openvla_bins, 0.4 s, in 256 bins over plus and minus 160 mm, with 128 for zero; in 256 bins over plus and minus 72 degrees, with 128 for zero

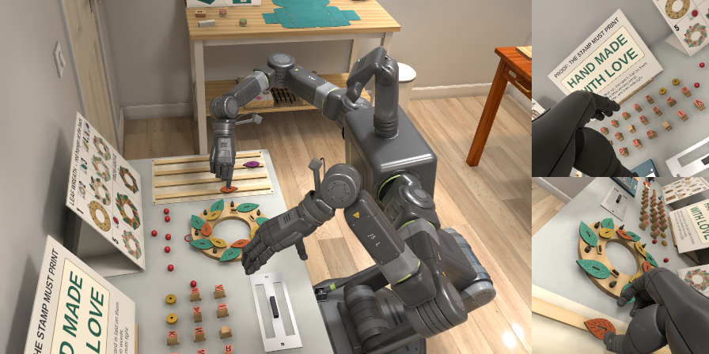R -116 7 1629, -3 81 59, 2 59 -81, 23, tips 15 20 125, 15 73 125, 6 43 74, -10 40 66, -21 39 59. L 20 166 1065, -6 78 62, 98 -6 17, 96, tips 15 12 123, 21 -106 124, 4 -106 125, -13 -107 122, -28 -104 102. Base. Camera 1898, 3 -78 -62

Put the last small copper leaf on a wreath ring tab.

127 131 135 128 128 128 63 128 128 128 128 128 128 128 128 128 128 128 128 128 128 128 128 128 128 128 128 128 255 128 128 128 128 128 128 128 128 128 128 128 128 128 128 128 128 128 128
